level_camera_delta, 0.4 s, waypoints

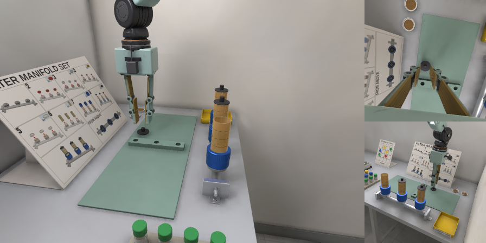R -142 315 702, 0 100 0, 99 0 -14, 34. Camera 389, 1 43 90, 100 -2 0

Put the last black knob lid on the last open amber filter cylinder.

R498533501500500501500
